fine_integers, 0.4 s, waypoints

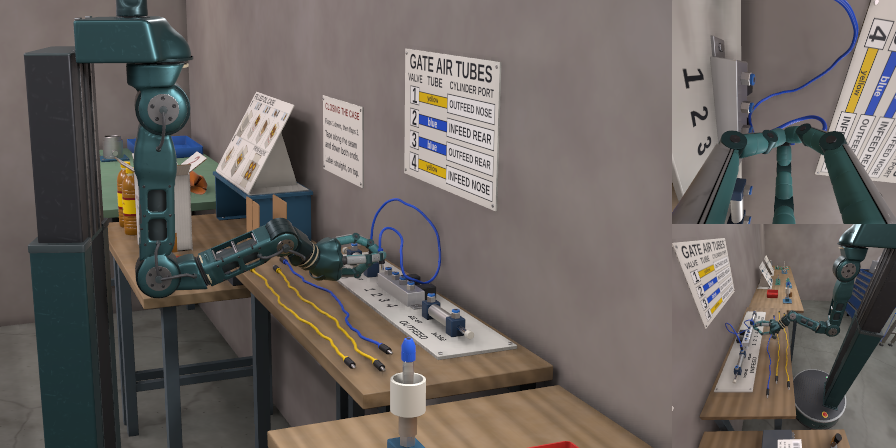R 515 149 106, 94 35 -1, 14 -35 93, 4, tips 0 -5 148, 7 4 149, -16 9 152. Base. Camera 398 -2044 697, 1 97 -23, 100 -1 -1
51499,14881,10634,13700,13230,17224,440,0,-528,14754,675,390,14915,-1596,921,15178,0,0,0

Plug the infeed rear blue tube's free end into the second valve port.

51338,16911,11039,14878,12279,18013,2978,-200,822,13903,-3025,-711,11714,2952,-1377,10482,-28,0,5
